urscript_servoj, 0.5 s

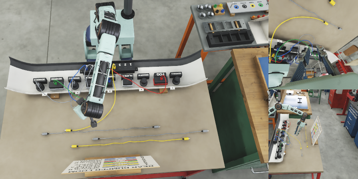R joints -6 50 -23 60 -7 92 -51, 552 -154 188, -39 -33 -86, 64 -77 0, 29. Torso joints 387. Base. Camera 1012 35 1397, -41 7 -91, 7 100 5
servoj([-0.1026, 0.8703, -0.3994, 1.0455, -0.1222, 1.6082, -0.8976])
rq_move(201)
set_torso([0.387])
set_base([0.000, 0.000, 0.0000])

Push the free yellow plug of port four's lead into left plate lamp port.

servoj([-0.2009, 0.9560, -0.4262, 1.2201, -0.3999, 1.1913, -1.1912])
